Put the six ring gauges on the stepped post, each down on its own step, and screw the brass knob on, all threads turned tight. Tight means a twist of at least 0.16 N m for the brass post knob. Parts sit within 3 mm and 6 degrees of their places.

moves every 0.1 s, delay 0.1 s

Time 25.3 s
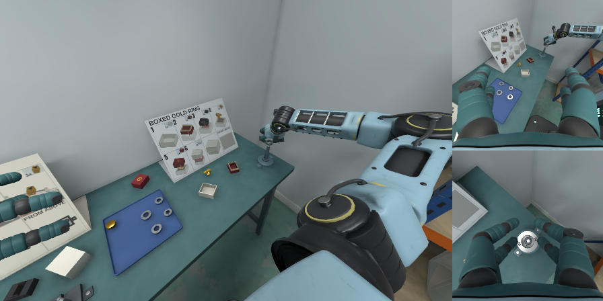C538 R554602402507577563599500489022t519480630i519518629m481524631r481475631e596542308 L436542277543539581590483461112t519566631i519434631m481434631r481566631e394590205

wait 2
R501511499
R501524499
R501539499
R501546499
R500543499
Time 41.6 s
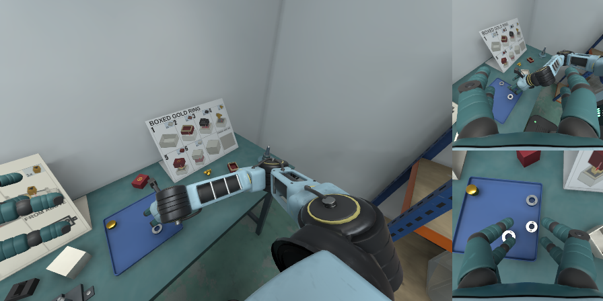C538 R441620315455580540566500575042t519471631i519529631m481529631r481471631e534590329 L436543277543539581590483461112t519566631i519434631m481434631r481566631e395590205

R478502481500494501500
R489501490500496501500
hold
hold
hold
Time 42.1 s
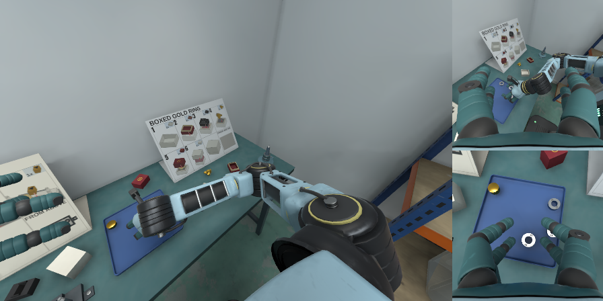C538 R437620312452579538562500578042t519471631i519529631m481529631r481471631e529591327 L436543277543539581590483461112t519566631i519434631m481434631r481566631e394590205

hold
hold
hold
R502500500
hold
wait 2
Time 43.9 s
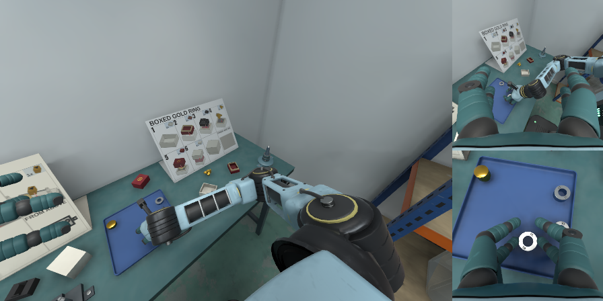C538 R437633313452579538562500578020t519483631i519518631m481523632r481477632e531595326 L436543277543539581590483460112t519566631i519434631m481434631r481566631e394590205

R503475502t500505498i500493498m500491497r500510497
R512464509500503500500
R524461517500506500500
R538469528500509500500
R548478536500512500500
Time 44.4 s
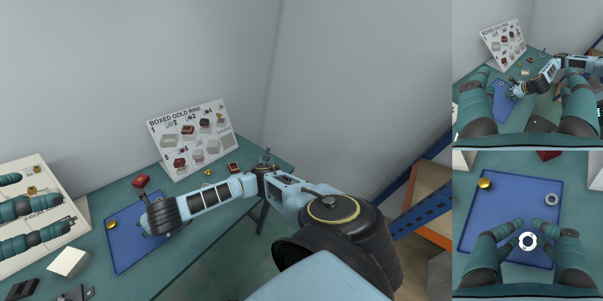C538 R442622316454579539565500576009t519487629i519512629m481523631r481478631e536590329 L436543277543539581590483460112t519566631i519434631m481434631r481566631e395590205

R554485541501513500500
R556488542501514499500
R556489543500514499500
R556489543500515499500
R556489543500514500500
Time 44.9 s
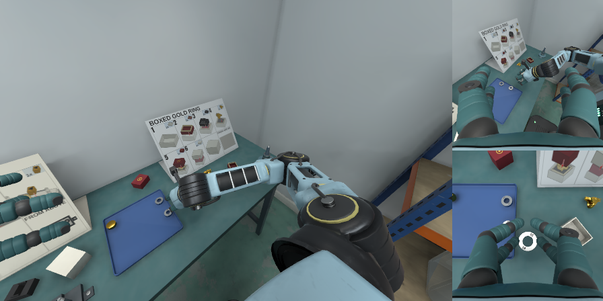C538 R467616335463580548580501561009t519487629i519512629m481523631r481478631e560580331 L436543277543539581590483460112t519566631i519434631m481434631r481566631e394590205

R557488543501514500500
R556488542501514499500
R556488542500514499500
R555488542500514499500
R555488542500514500500
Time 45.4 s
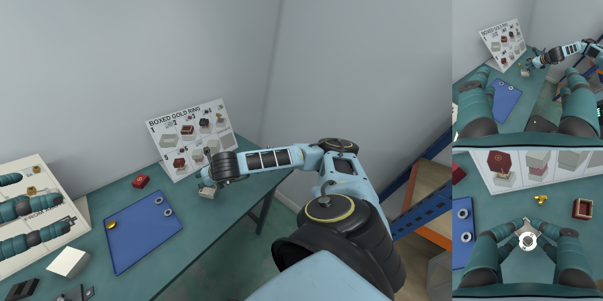C538 R490611354473580554590500543009t519487629i519512629m481523631r481478631e581563325 L436543277543539581590483460112t519566631i519434631m481434631r481566631e394590205

R556488542500514500500
R555488542501514500500
R556488542501514499500
R555488542501514499500
R555488542500514499500
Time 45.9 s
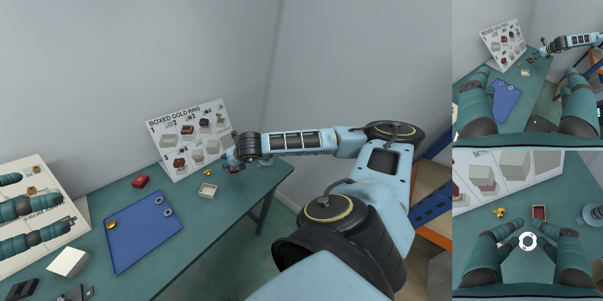C538 R514607372485579559597500524009t519487629i519512629m481523631r481478631e593547314 L436543277543539581590483460112t519566631i519434631m481434631r481566631e394590205

R555488542500514500500
R555489542500514500500e507489487
R556490541501514500500e505494490
R556492542501514500500
R555495541501514499500
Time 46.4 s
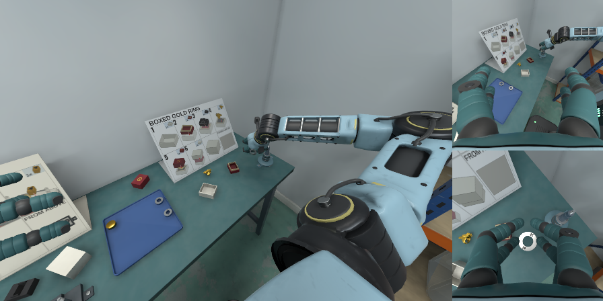C538 R538602390497580560600501504009t519487629i519512629m481523631r481478631e596541308 L436542277543539581590483460112t519566631i519434631m481434631r481566631e394590205

R549499537500513499500
R541501531500511499500
R527502520
R514500510501504499500
R505500502
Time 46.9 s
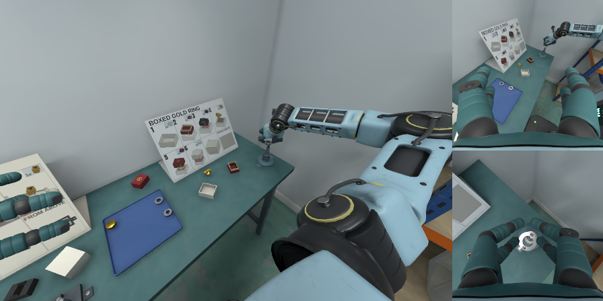C538 R554603403506580560600500490009t519487629i519512629m481523631r481478631e595542309 L436542277543539581590483461112t519566631i519434631m481434631r481566631e394590205

hold
hold
hold
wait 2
R499498498
R498498497
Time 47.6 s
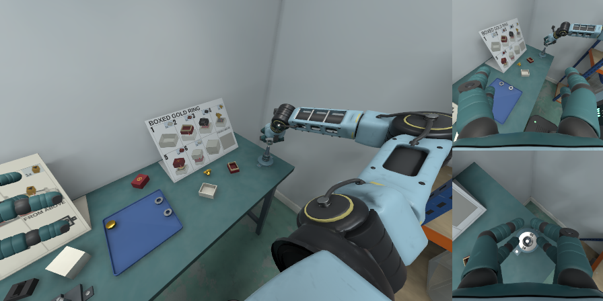C538 R555603403507579560599500489009t519487629i519512629m481523631r481478631e595542309 L436542277543539581590483461112t519566631i519434631m481434631r481566631e394590205

hold
hold
hold
R500512498
R500525498
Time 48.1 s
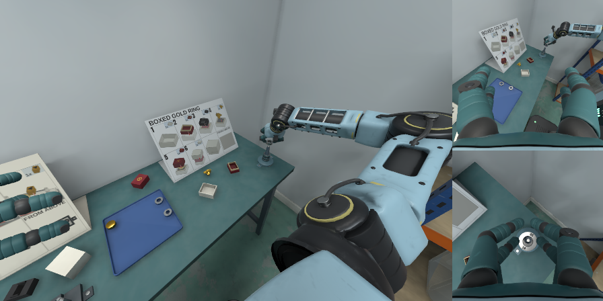C538 R554603402507579560599500489009t519487629i519512629m481523631r481478631e595542309 L436542277543539581590483461112t519566631i519434631m481434631r481566631e394590205

R499535498
R500535499
R499529498
R500522498t500499500
R500513498t500496500i500504500m500495498r500506498
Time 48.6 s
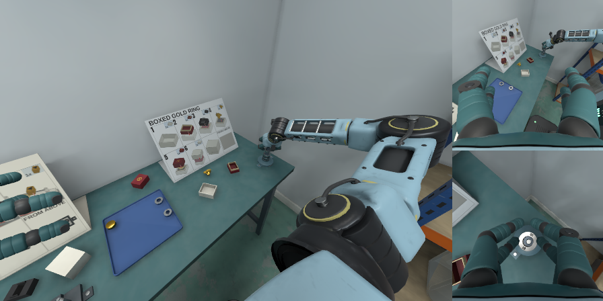C538 R554617402507579560599499490009t519487629i519512629m481523631r481478631e594545312 L436542277543539581590483461112t519566631i519434631m481434631r481566631e394590205

R500507498t500490501i500511501m500500499r500499499
Rt500486502i500515502m500504500r500494500
Ri500513502m500504500r500494500
Rm500504500r500495500
R500499499m500502500
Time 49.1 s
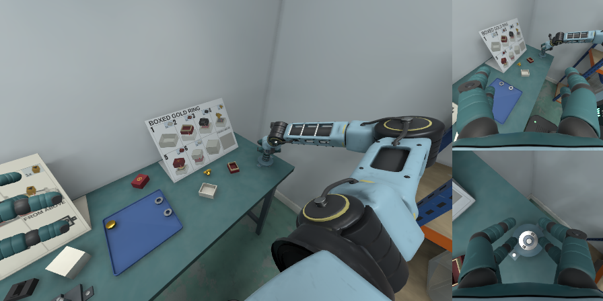C538 R554619402507579560599500490038t519473631i519526631m481527631r481473631e593546312 L436542277543539581590483461112t519566631i519434631m481434631r481566631e394590205

Rr500499500
hold
R500491499
R500478498
R498462497500499500500
R494449495500497501500
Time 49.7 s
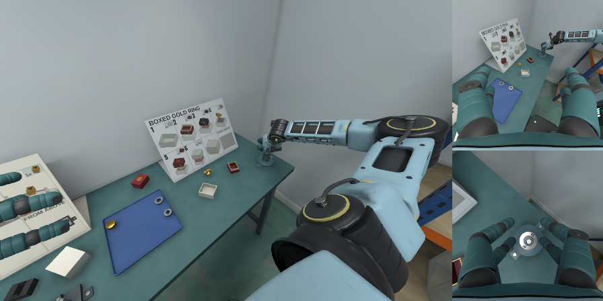C538 R554613402507579560599499490039t519472631i519528631m481528631r481472631e594544311 L436542277543539581590483461112t519566631i519434631m481434631r481566631e394590205

R483451490500492501500
R470464483500486500500
R459479477500480500500e504498494
R454488474500477500500
R452492473500476501500
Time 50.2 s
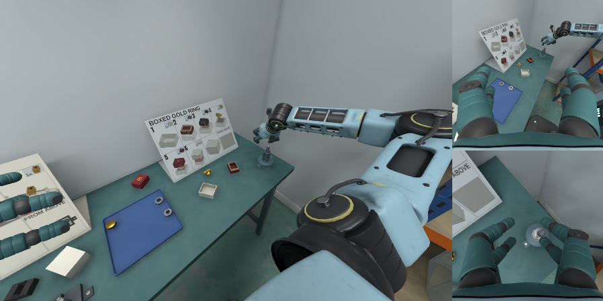C538 R542599396494579561599500510040t519472631i519528631m481528631r481472631e596541307 L436542277543539581590483461112t519566631i519434631m481434631r481566631e394590205

R452493473500476501500
R452494473500476501500
R452496473500476501500
R451497473500476501500
R451499473500476501500
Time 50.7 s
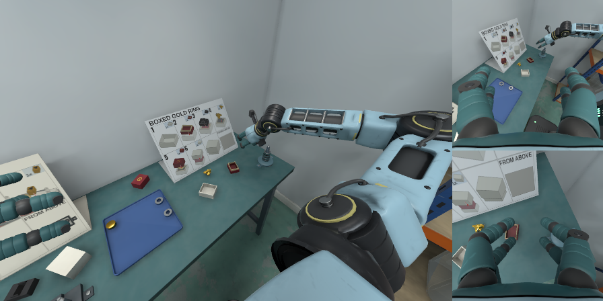C538 R521597385473579555590500543040t519472631i519528631m481528631r481472631e596542309 L436543277543539581590483461112t519566631i519434631m481434631r481566631e394590205

R451500473500476500500
R452501473500476500500
R452502473500476501500
R452502473500477501500
R452502473500477501500
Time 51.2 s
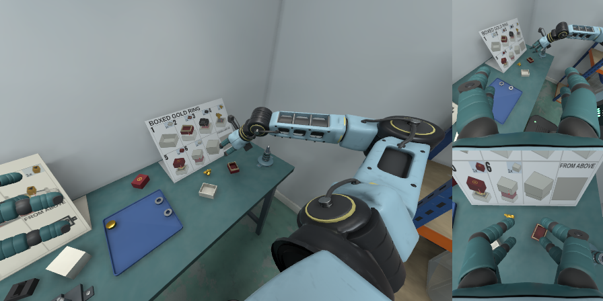C538 R498598373455579541568500574040t519472631i519528631m481528631r481472631e592549315 L436543277543539581590483461112t519566631i519434631m481434631r481566631e394590205

R452502474500477501500
R452503474500476501500
R451503474500476501500
R452504474500476501500
R452506474500477501500
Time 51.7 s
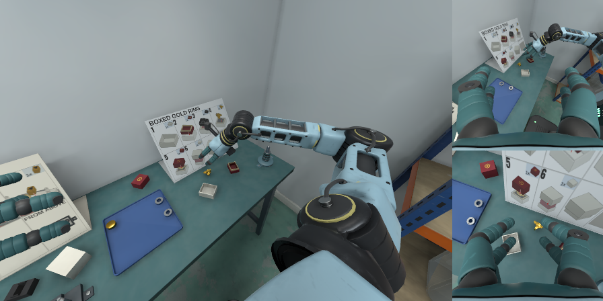C538 R477600362443579523538501592040t519472631i519528631m481528631r481472631e582561325 L436543277543539581590483461112t519566631i519434631m481434631r481566631e394590205

R452508474500477501500e463527519
R451510474501477501500
R451512474501476501500
R452515474501476501500
R452519474500477500500
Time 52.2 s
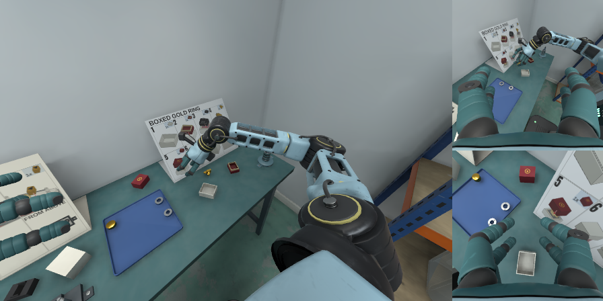C538 R456605352438579502504500600040t519472631i519528631m481528631r481472631e565572332 L436542277543539581590483461112t519566631i519434631m481434631r481566631e394590205

R452522474500477500500
R451525474500477501500
R451527474501477501500
R455527476501479501500
R461524478501481501500
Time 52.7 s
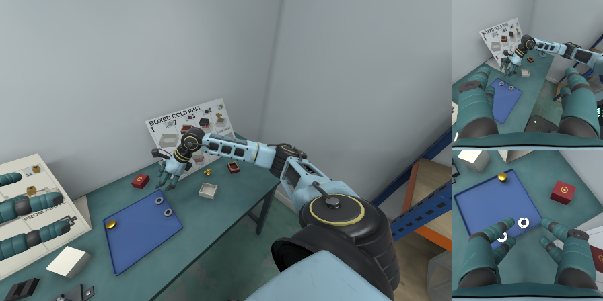C538 R437615342440579483474500596040t519472631i519528631m481528631r481472631e544581333 L436542277543539581590483461112t519566631i519434631m481434631r481566631e394590205

R471518484500486501500
R483511490500492501500
R493505496
hold
R500500499501500500500
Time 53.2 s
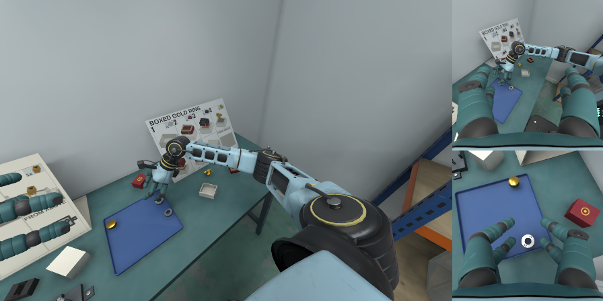C538 R429620338442578476461500592040t519472631i519528631m481528631r481472631e535584332 L436542277543539581590483461112t519566631i519434631m481434631r481566631e394590205

hold
hold
R501499499500500500500
R501501499
R501512499
R501525499
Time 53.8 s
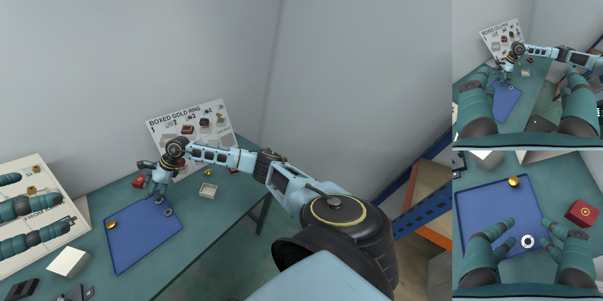C538 R429621338443578476461500592040t519472631i519528631m481528631r481472631e535584332 L436542277543539581590483460112t519566631i519434631m481434631r481566631e394590205

R501533499
R501532499
R501523500
R501513499t500507500i500494500m500494500r500506500
R501505499t500513500i500488500m500488500r500512500
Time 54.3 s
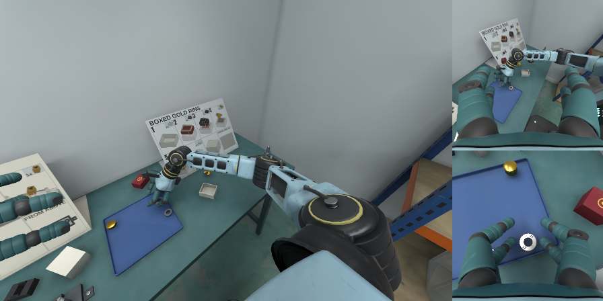C538 R429632337443578476461500592039t519472631i519528631m481528631r481472631e534588330 L436542277543539581590483461112t519566631i519434631m481434631r481566631e394590205

R501502499i500488500m500488500r500512500
Rt500506500i500495500m500495500r500505500
R500500500t500501499i500499499r500502499
R500489500t500503498i500495498m500492497r500508497
R502475501t500504498i500493497m500490497r500510497
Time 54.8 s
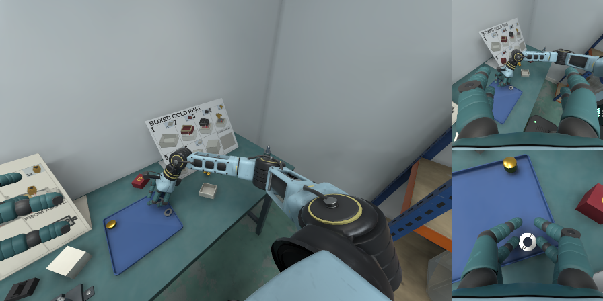C538 R429632338443578476461500592016t519485631i519517631m481521632r481477631e534588330 L436543277543539581590483461112t519566631i519434631m481434631r481566631e394590205

R511461505500503500500
R523456510500506500500
R538459517500510500500t500501500m500491497
R550465524500513500500
R556470528500515500500
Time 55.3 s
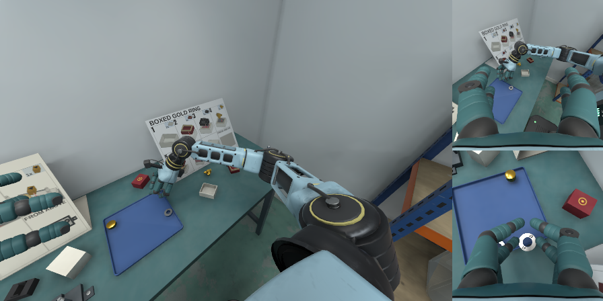C538 R439616343440578482471499596007t519488629i519511628m481521631r481478631e546581333 L436542277543539581590483460112t519566631i519434631m481434631r481566631e394590205

R559473529499516500500
R559473528499517500500
R558472528499518500500
R558471528500519499500
R557469528500520499500
